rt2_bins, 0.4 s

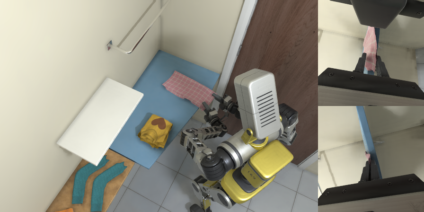R 468 -218 6, 97 15 -18, -17 -2 -98, 2. L 450 -122 -1, 97 -19 -12, -12 2 -99, 28. Base. Camera -137 633 1554, 42 -29 -86, -57 -82 0

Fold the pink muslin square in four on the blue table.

0 128 128 128 128 128 128 246 126 127 134 128 127 128 255 128 128 128
